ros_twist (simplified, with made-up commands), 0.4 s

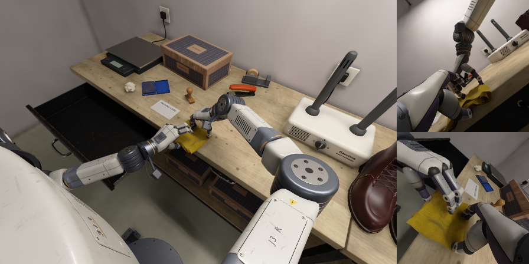R 580 96 915, 0 0 -100, 6 100 0, 68, tips 15 5 124, 21 88 126, 4 88 125, -9 33 67, -20 35 61. L 503 115 929, 75 -15 -64, -63 13 -77, 52, tips 15 -10 125, 23 -79 126, 7 -76 125, -10 -40 66, -22 -39 59. Base. Camera 166 -186 1510, 52 37 -77, 61 -79 3

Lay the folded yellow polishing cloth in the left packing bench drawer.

right_twist: {linear: {x: 0.000, y: 0.000, z: 0.000}, angular: {x: 0.00, y: 0.00, z: 0.00}}
right_gripper: {position: 0.067}
right_thumb: {thumb_x: 0.000, thumb_y: 0.000, thumb_z: 0.000}
right_index: {index_x: 0.000, index_y: 0.000, index_z: 0.000}
right_middle: {middle_x: 0.000, middle_y: 0.000, middle_z: 0.000}
right_ring: {ring_x: 0.000, ring_y: 0.000, ring_z: 0.000}
right_little: {little_x: 0.000, little_y: 0.000, little_z: 0.000}
left_twist: {linear: {x: -0.006, y: 0.003, z: -0.005}, angular: {x: 0.00, y: 0.00, z: 0.00}}
left_gripper: {position: 0.038}
left_thumb: {thumb_x: 0.000, thumb_y: -0.017, thumb_z: 0.000}
left_index: {index_x: 0.000, index_y: 0.018, index_z: 0.000}
left_middle: {middle_x: 0.000, middle_y: 0.016, middle_z: 0.000}
left_ring: {ring_x: 0.000, ring_y: 0.000, ring_z: 0.000}
left_little: {little_x: 0.000, little_y: 0.000, little_z: 0.000}
cmd_vel: {linear: {x: 0.000, y: 0.000}, angular: {z: 0.000}}
